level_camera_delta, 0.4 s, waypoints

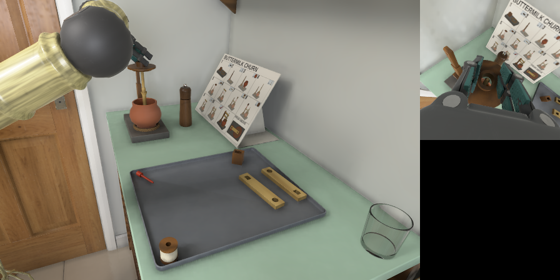R -257 203 1071, 48 66 58, 77 0 -63, 38. Base. Camera 521, 1 46 89, 100 -3 0

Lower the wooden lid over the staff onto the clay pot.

R499589500499500501462 B500500500
